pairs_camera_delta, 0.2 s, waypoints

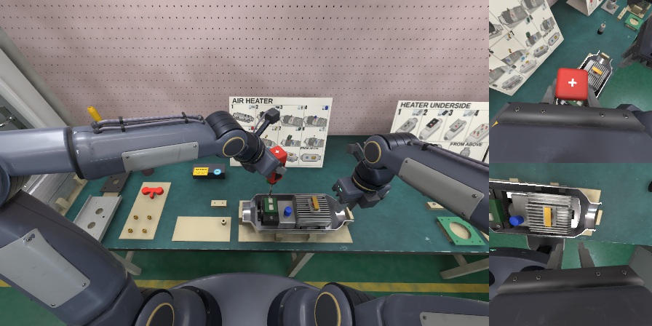R 280 123 537, 0 66 75, 99 -12 11, 30. L 87 4 533, 56 25 79, 51 64 -57, 42. Base. Head 0 49. Camera 678, 0 -66 -75

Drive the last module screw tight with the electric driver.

R: position x=+0 y=+0 z=+0 rotation rx=+0.1 ry=-0.1 rz=+0.2 | L: position x=+0 y=-4 z=-5 rotation rx=+0.0 ry=-0.7 rz=-0.7 grip=-10 | base forward=+0 left=+0 turn_left=+0.0 | head pan=-0.8 tilt=+0.0
